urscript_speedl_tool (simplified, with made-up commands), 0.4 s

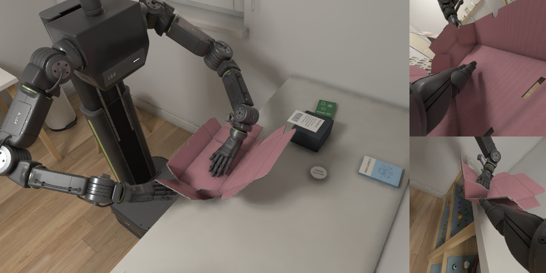R -255 836 548, 12 99 5, 91 -14 38, 24, tips 47 87 62, 22 118 84, 3 129 86, -15 122 82, -33 103 71. L 0 882 730, -4 100 -6, 67 7 74, 26, tips 46 -87 62, 22 -121 81, 1 -130 84, -15 -122 81, -33 -103 71. Base. Camera 1665, -7 71 70, 100 9 0

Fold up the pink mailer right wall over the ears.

right: speedl(in_tool([-0.024, 0.149, 0.016, 0.01, 0.07, -0.42]), a=5)
right: rq_move(175)
right: set_thumb([0.000, 0.000, 0.000])
right: set_index([0.000, 0.003, -0.002])
right: set_middle([0.002, 0.000, 0.000])
right: set_ring([0.000, 0.000, 0.000])
right: set_little([0.000, 0.000, 0.000])
left: speedl(in_tool([0.000, 0.000, 0.000, 0.00, 0.00, 0.00]), a=5)
left: rq_move(220)
left: set_thumb([0.000, 0.000, 0.000])
left: set_index([0.000, 0.000, 0.000])
left: set_middle([0.004, 0.003, 0.003])
left: set_ring([0.000, 0.002, 0.004])
left: set_little([0.000, 0.000, 0.000])
set_base([0.000, 0.000, 0.000])
